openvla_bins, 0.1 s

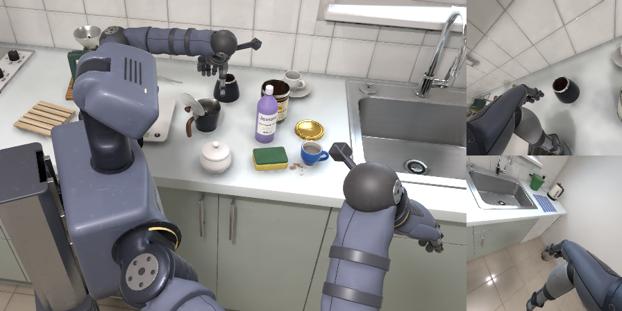R 268 152 785, -3 73 68, 93 -23 29, 96, tips 15 -12 123, 21 106 124, 4 106 125, -13 107 122, -28 104 102. L -50 -229 1449, -3 73 69, 31 66 -68, 96, tips 15 11 123, 21 -105 124, 4 -105 125, -13 -106 122, -28 -104 103. Base. Camera 948, 3 -73 -68

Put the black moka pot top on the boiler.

128 128 128 128 128 128 255 128 128 128 128 128 128 128 128 128 128 128 128 128 128 128 123 136 119 128 127 126 255 128 128 128 128 128 128 128 128 128 128 128 128 128 128 128 128 128 128
